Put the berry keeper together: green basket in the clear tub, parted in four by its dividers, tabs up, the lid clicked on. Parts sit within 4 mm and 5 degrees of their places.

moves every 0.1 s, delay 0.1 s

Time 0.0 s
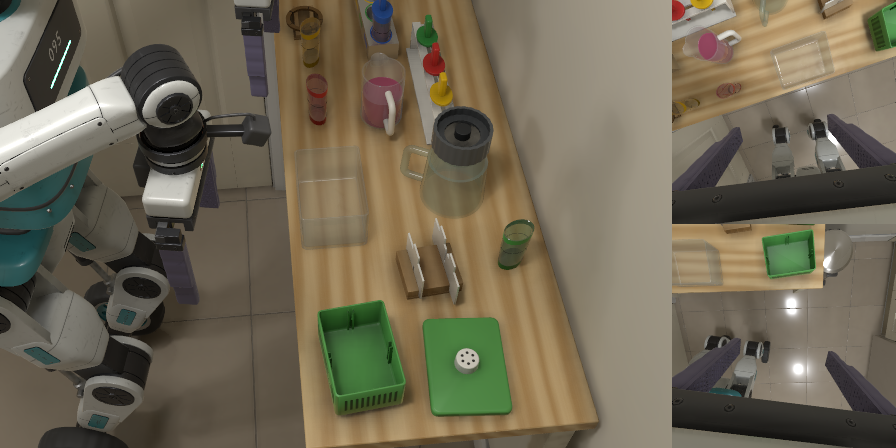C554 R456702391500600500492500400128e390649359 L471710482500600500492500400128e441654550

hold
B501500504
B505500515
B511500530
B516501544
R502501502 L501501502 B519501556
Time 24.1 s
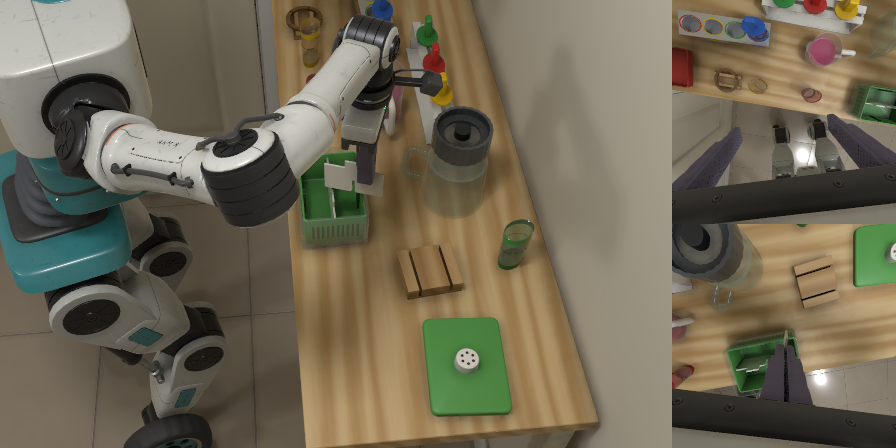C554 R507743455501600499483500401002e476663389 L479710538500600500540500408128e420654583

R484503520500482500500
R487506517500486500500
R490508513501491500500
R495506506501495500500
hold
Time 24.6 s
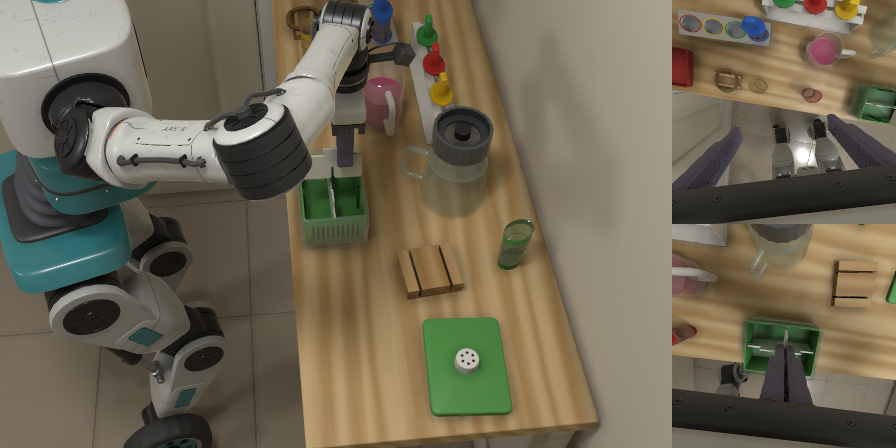C554 R500746464501600500509500400002e479661394 L479710538500600500540500408128e420654583

R500500500
hold
R500501500
R500507500
R500513500
R500515500
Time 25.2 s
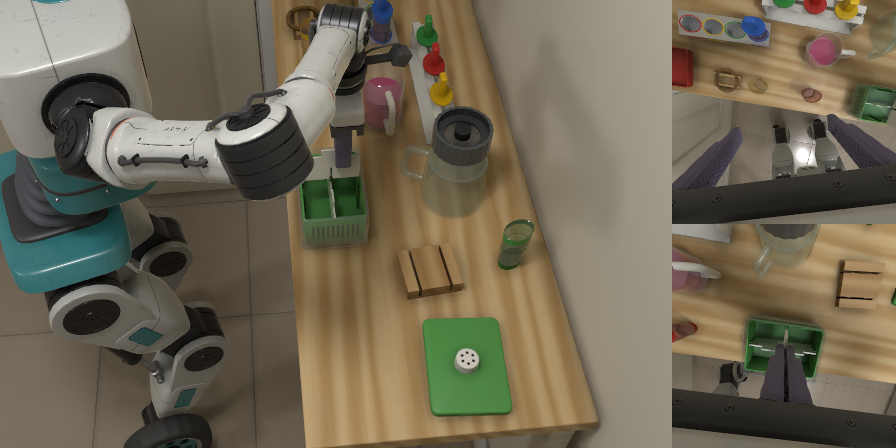C554 R500749464501600501510500400002e479662394 L479710538500600500540500408128e420654583

R500514500
R500513500
R500513500
R500516500e506508503
R501519500
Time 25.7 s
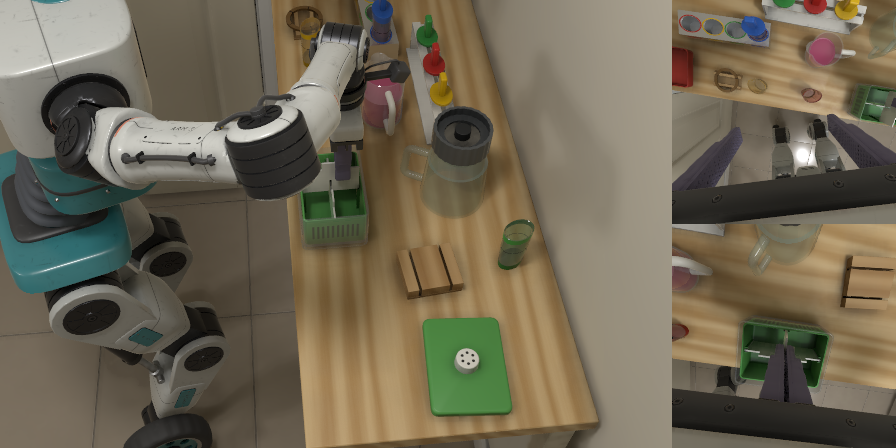C554 R500756464501600500510500400002e481663395 L479710538500600500540500408128e420654583

R500520500500500500500
R500519500
R500516500
R500512500
R500506500
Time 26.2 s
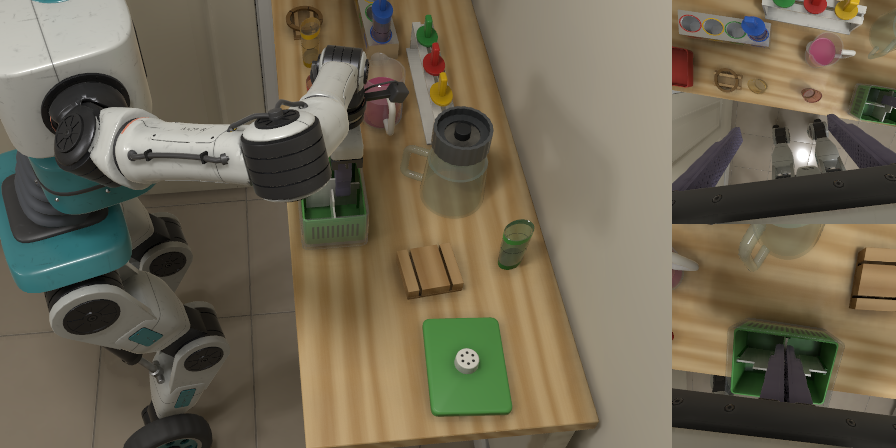C554 R500766464501600500510500400002e484667398 L479710538500600500540500408128e420654583

hold
hold
R500501500500500500511
hold
hold
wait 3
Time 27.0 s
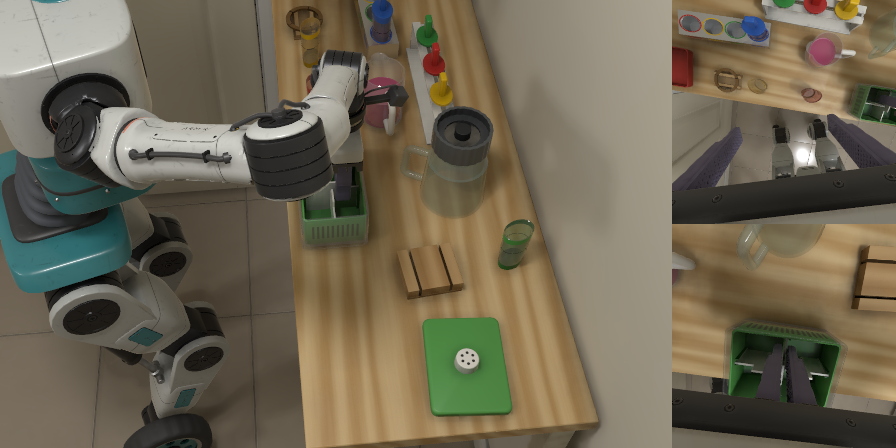C554 R500767464500600500510500401013e485668398 L479710538500600500540500408128e420654583

R500494500
R500484500
R501476498
R503471494500501500500
R510474485500503500540
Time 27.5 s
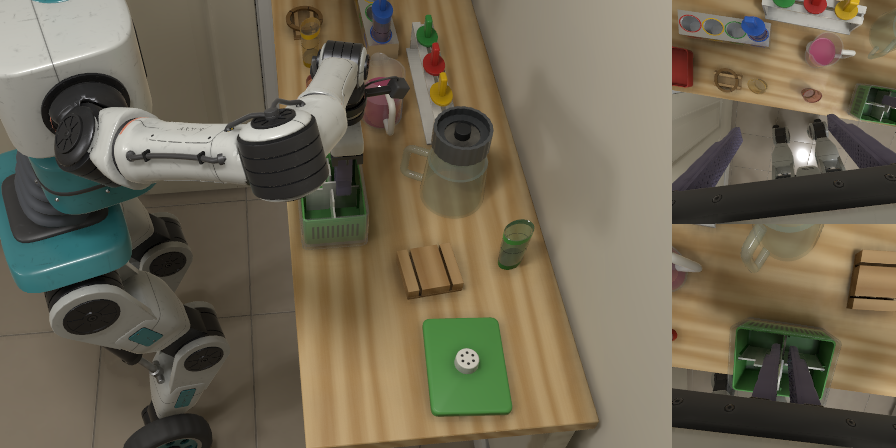C554 R500760463501600500510500400013e481665395 L479710538500600500540500408128e420654583

R518482472500506500540
R523491462500509500540e487513472
R526497457499510500540e488518472
R528500455499511500524
R529500455499511500500
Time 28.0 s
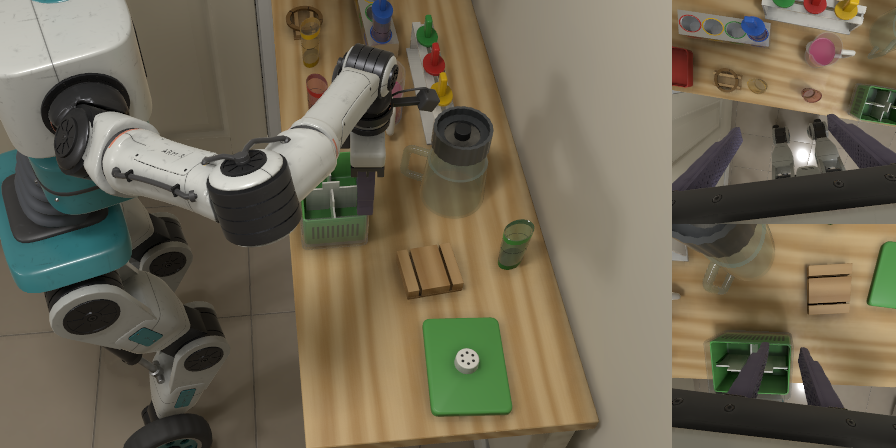C554 R512753446500600501495501400058e474671380 L479710538500600500540500408128e420654583

R528500455499511500500
R528500455499511500500
R529500455499511500500
R529500455499511500500
R528500455499511499500
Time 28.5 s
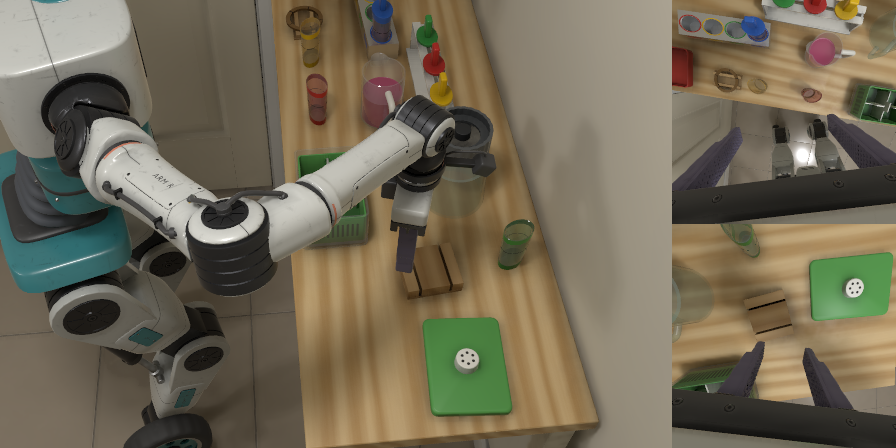C554 R527753421500600500474500403058e470677373 L479710538500600500540500408128e420654583

R528500455500511499500e500508497
R528502456500511499500e503507500
R527505458499511500500
R523512465499509500500
R517523475499505499500
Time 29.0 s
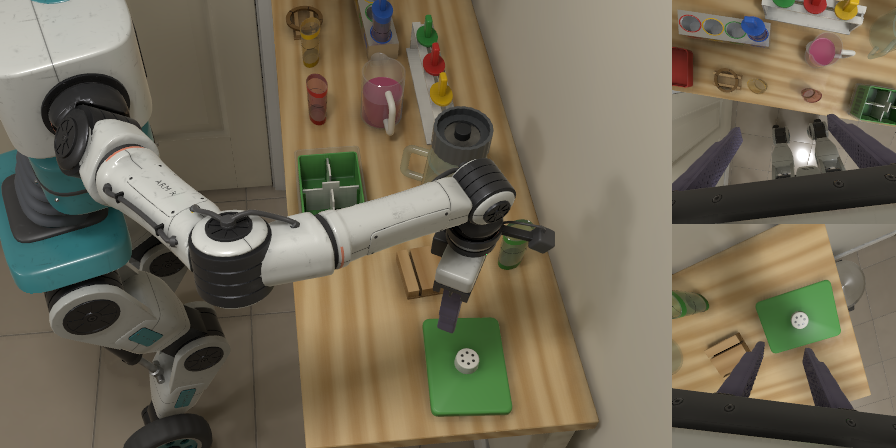C554 R542754397499600501455500411058e472680374 L479710538500600500540500408128e420654583

R511527485499502499500
R505523493
R501515499
R500507500
hold
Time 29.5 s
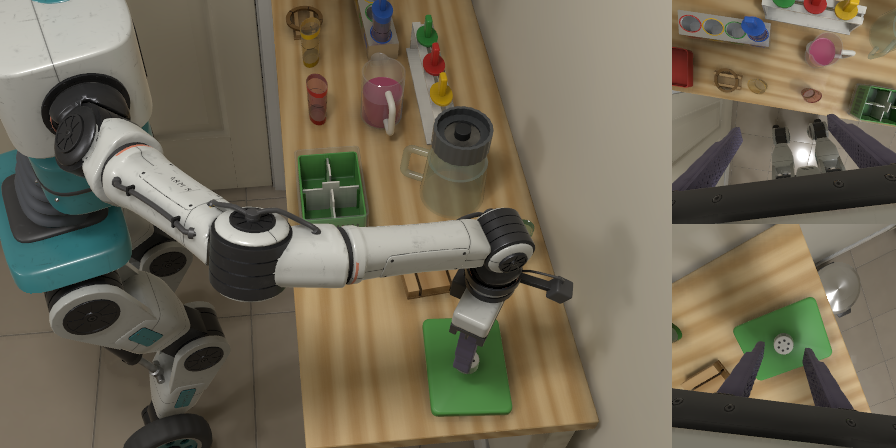C554 R546766391500600500452500412058e474682376 L479710538500600500540500408128e420654583

hold
hold
R500507501
R500514501
R500520500
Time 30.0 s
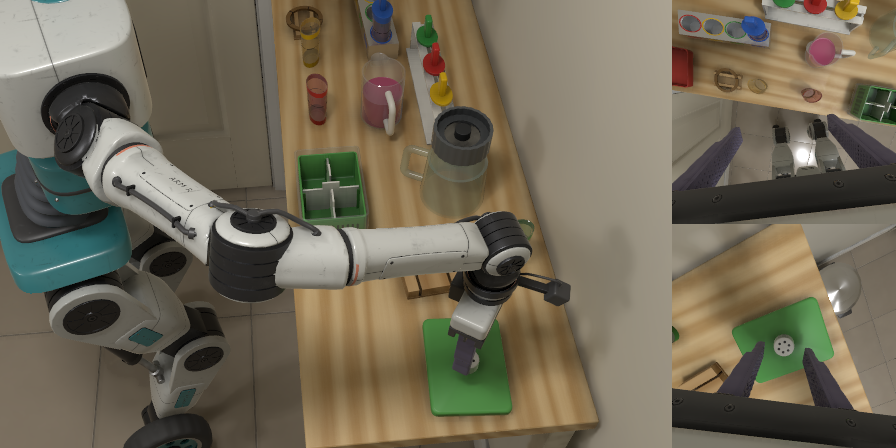C554 R546769391500600500452500412058e475683376 L479710538500600500540500408128e420654583

R500521500
R500517500e504500504
R500510500
R500505500
hold
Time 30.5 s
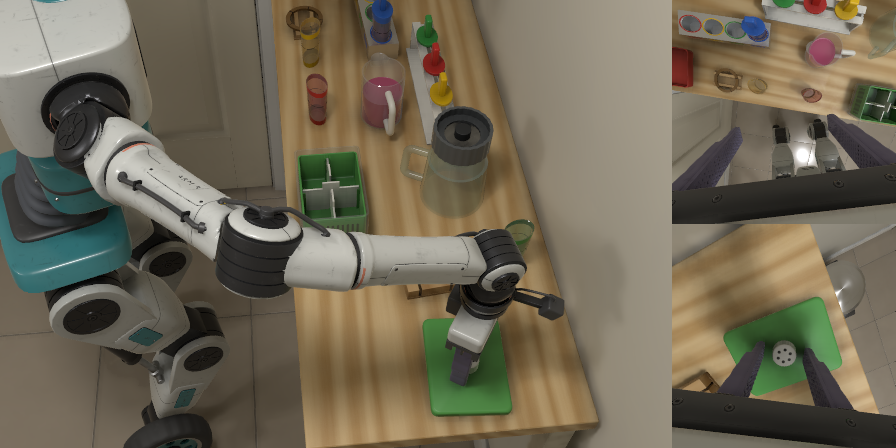C554 R546776391500600500452500412058e476684377 L479710538500600500540500408128e420654583

hold
R500499500500500500460
R500500500500500500460
R500501500500500500460
hold
R500500500500500500461
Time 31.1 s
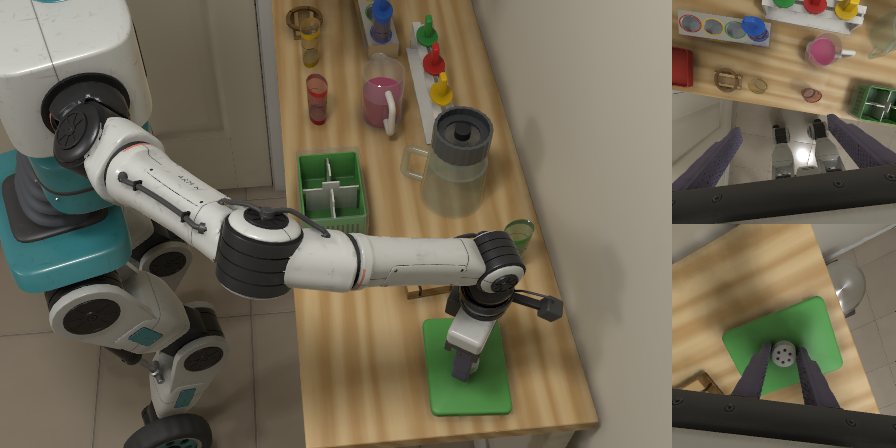C554 R546777391500600500452500412035e476684377 L479710538500600500540500408128e420654583

hold
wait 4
R500490500
R500479500
R500466501
R499456501
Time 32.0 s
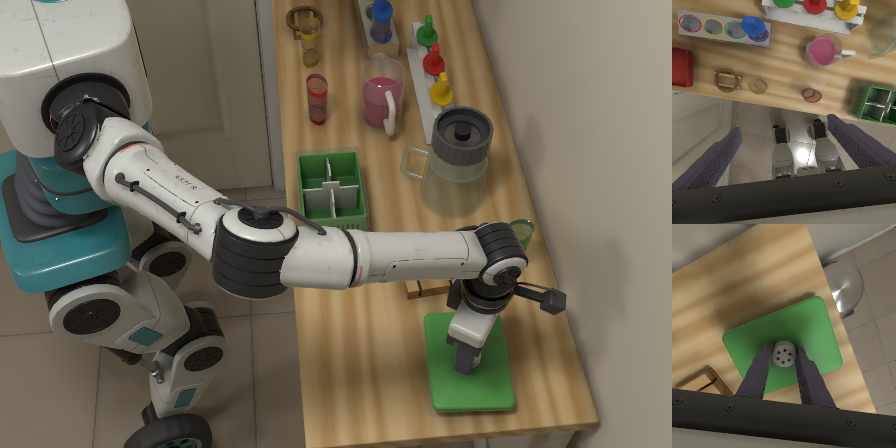C554 R546768391500600500452500412034e475681376 L479710538500600500540500408128e420654583

R495453507
R490458514
R483471525500499500500
R476484534e490498492
R471493540500499501500
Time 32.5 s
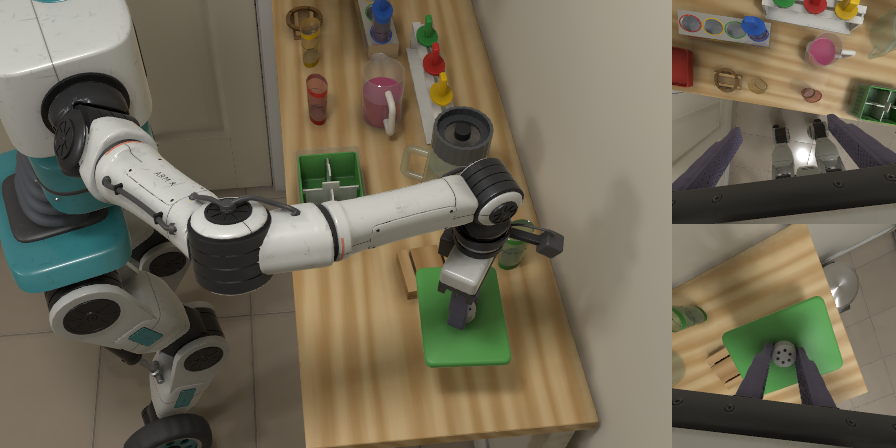C554 R539749402501600500453500412034e469676373 L479710538500600500540500408128e420654583

R470498543500498501500
R469500545
R468501545501499501500
R468501545
R469500546501498500500e505490509
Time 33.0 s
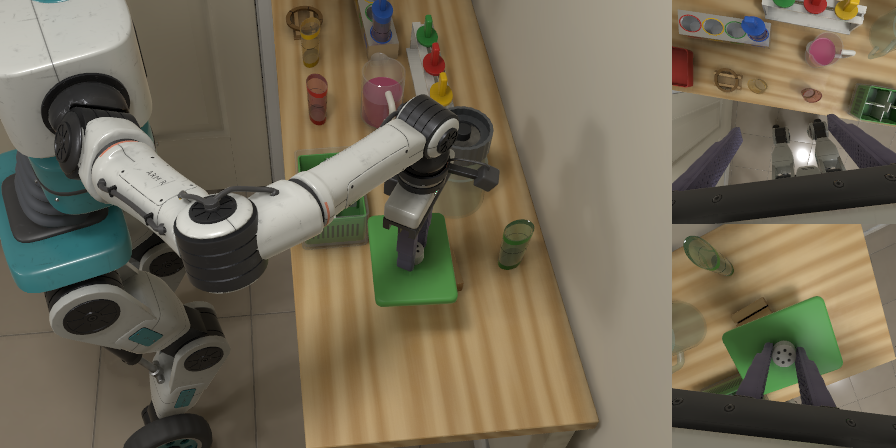C554 R521749426500600499455499411034e468672374 L479710538500600500540500408128e420654583

R469499546
R469500546501499501500
R469501546502499501500
R469501545
R470501544501498501500
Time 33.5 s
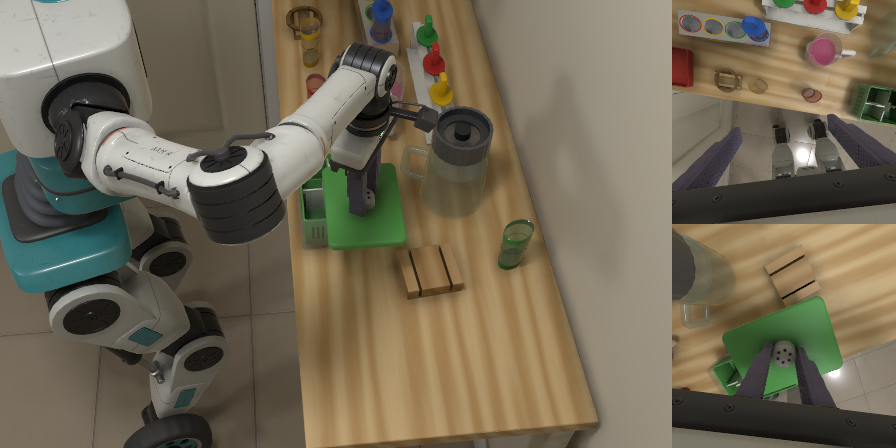C554 R504749450501600499457500410034e473662385 L479710538500600500540500408128e420654583

R472503541
R480506530
R489508518
R495506509e505503505
hold
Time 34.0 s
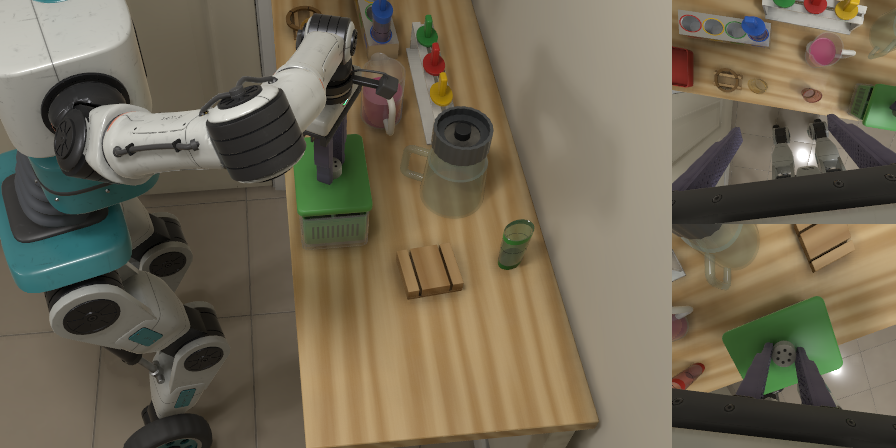C554 R495751464500600499458500409034e477657396 L479710538500600500540500408128e420654583

hold
hold
R501507500
R502513500
R501514500501500500500
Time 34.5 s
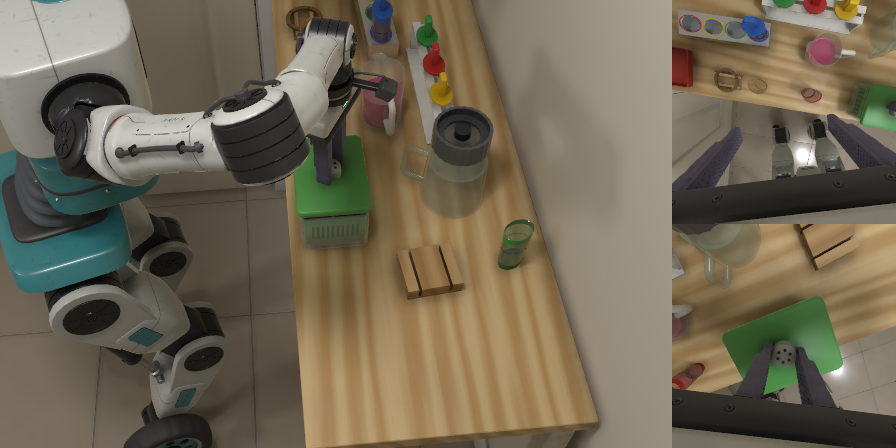C554 R495755464500600500458500409034e478658397 L479710538500600500540500408128e420654583

R500510500
R499506500
hold
R500502499
hold
R500503499
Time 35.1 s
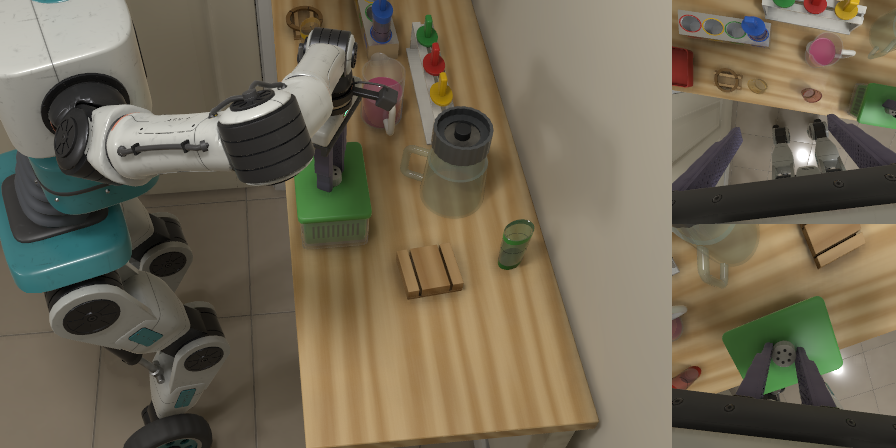C554 R495757464500600501458500409034e479659397 L479710538500600500540500408128e420654583

R500507500
R500511500
R500515499
R500518499
R500518499
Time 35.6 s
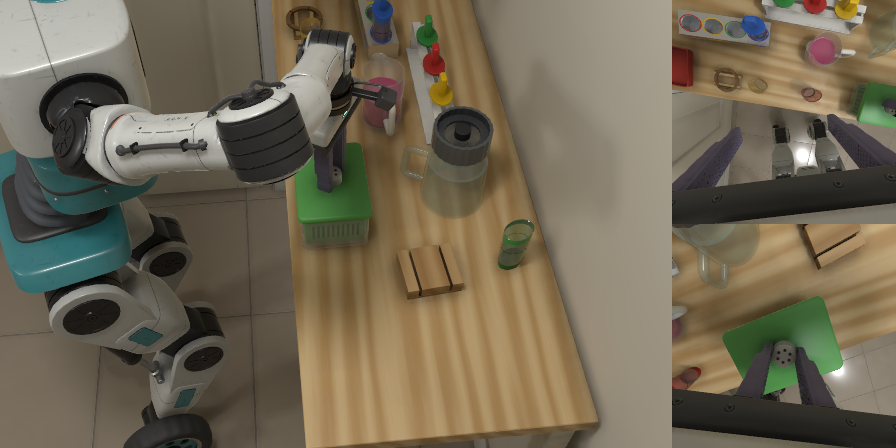C554 R495757464501600500458501409034e479659397 L478710538500600500540500408128e420654583

hold
R500513499
R500507499
R500501499
R500496500
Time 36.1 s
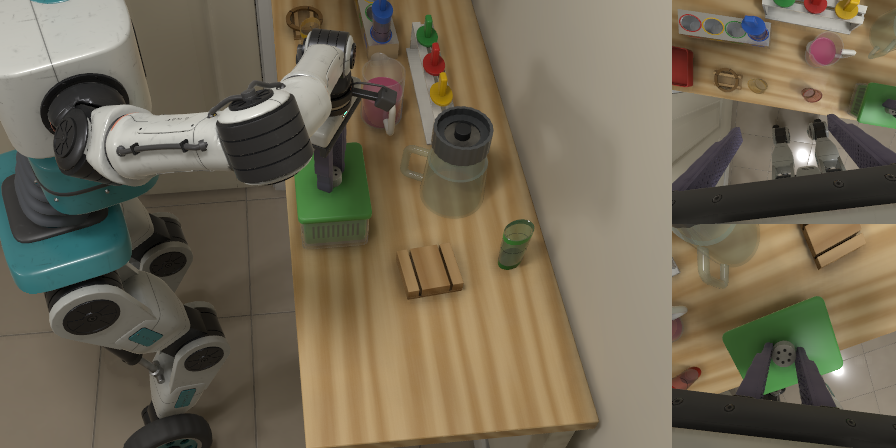C554 R495757464500600501459501409034e479659397 L479710538500600500540500408128e420655583

R500495500
hold
hold
hold
R500502500
R500504500500500500510
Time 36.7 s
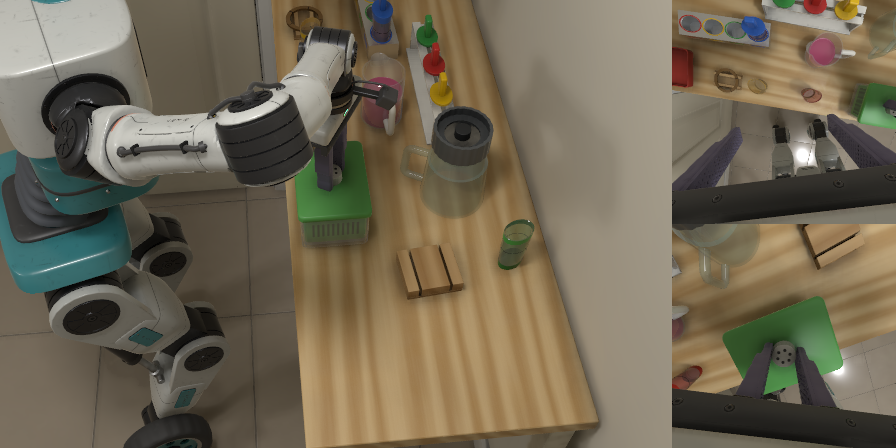C554 R495756464500600501458501409034e479659396 L479710538500600500540500408128e420654583

R499503500500500500509
hold
hold
R500499500500500500532
R500489500
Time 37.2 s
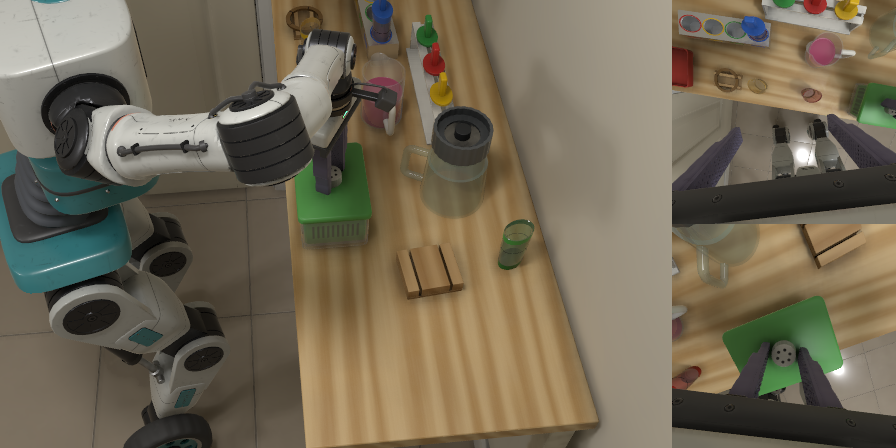C554 R495757464500600501458501409043e479659397 L479710538500600500540500408128e420654583

R500476500
R496462498
R491453496
R483453492
R477458489e481494483
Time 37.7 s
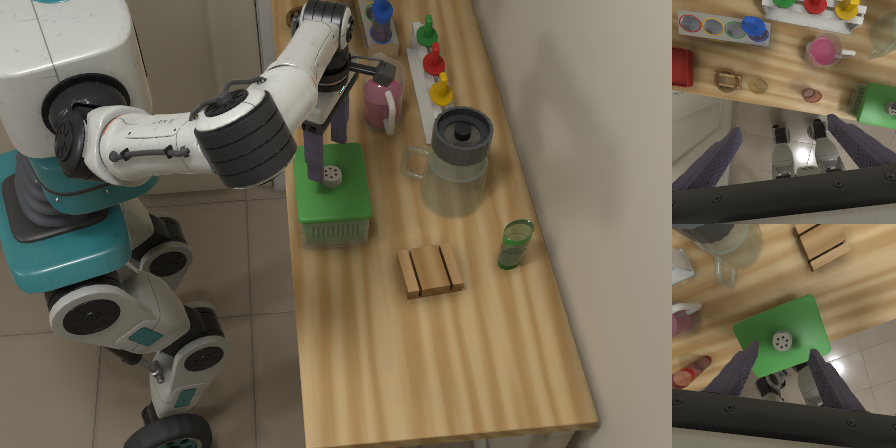C554 R493742463500600501458501409075e473655393 L479710538500600500540500408128e420654583

R478471490e486498486
R484483493
R491493496
hold
hold
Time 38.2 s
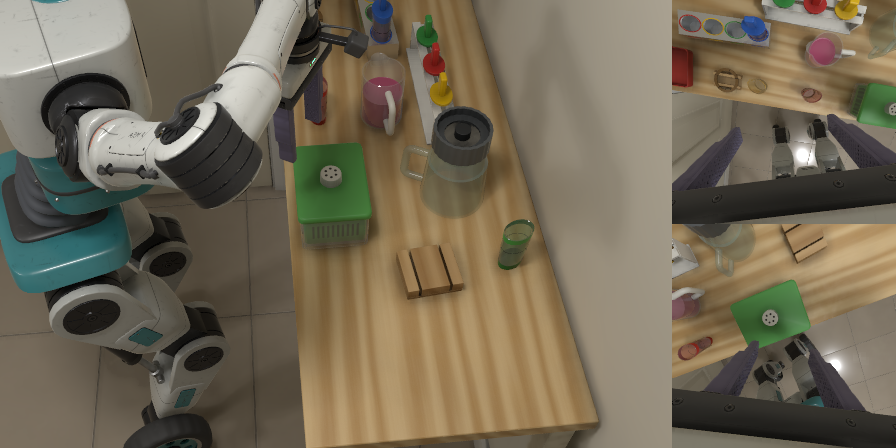C554 R484727459500600501459501409075e466653385 L479710538500600500540500408128e420654583

hold
hold
hold
hold
hold
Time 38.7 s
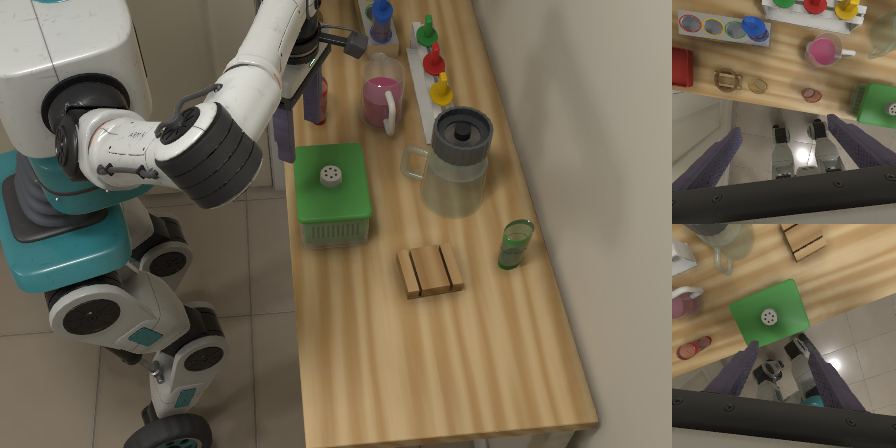C554 R484728459500600501458501409075e466653386 L479710538500600500540500408128e420654583

hold
hold
hold
hold
hold
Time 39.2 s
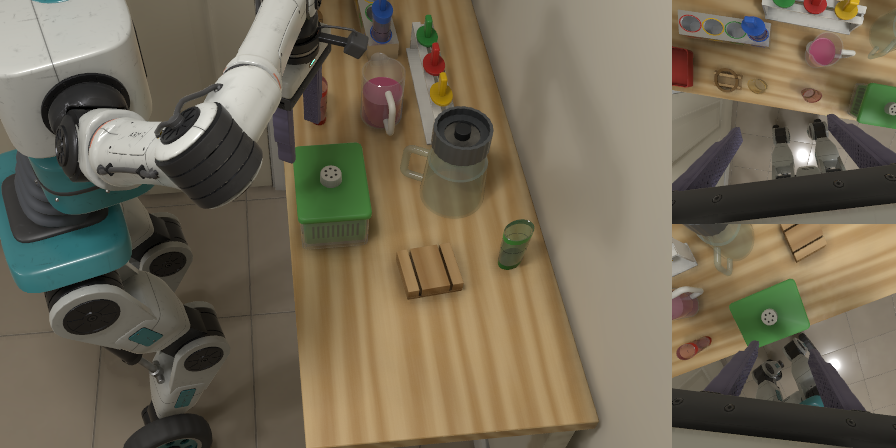C554 R484728459500600501458501409075e466653386 L479710538500600500540500408128e420654583

done
